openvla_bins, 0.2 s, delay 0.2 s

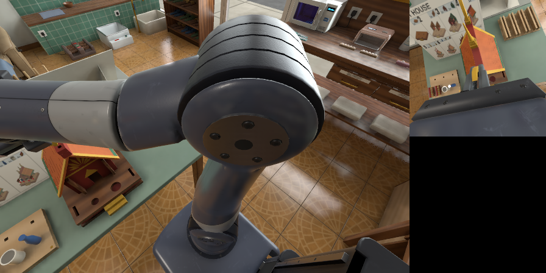R -382 1 431, -39 17 90, 73 -54 42, 7. Base. Camera 684, 0 -61 -79

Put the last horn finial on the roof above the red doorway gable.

128 131 133 128 128 128 0 128 128 128
